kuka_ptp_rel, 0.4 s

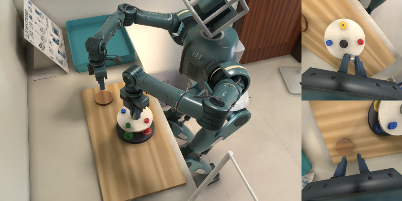R joints 108 10 -95 66 -73 95 -125, 528 -27 154, 1 0 -100, -2 100 0, 31. L joints 125 44 -110 104 -65 89 -94, 433 195 163, 1 1 -100, -50 87 0, 19. Torso joints 261. Base. Camera 602 914 1045, -21 -64 -74, -95 31 0

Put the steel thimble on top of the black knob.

R: PTP_REL {A1 0.02, A2 0.06, A3 0.01, A4 0.10, A5 0.00, A6 -0.01, A7 0.05}
L: PTP_REL {A1 -0.85, A2 -4.95, A3 1.83, A4 0.34, A5 1.14, A6 -1.35, A7 5.16}
L: GRIP(12.6)
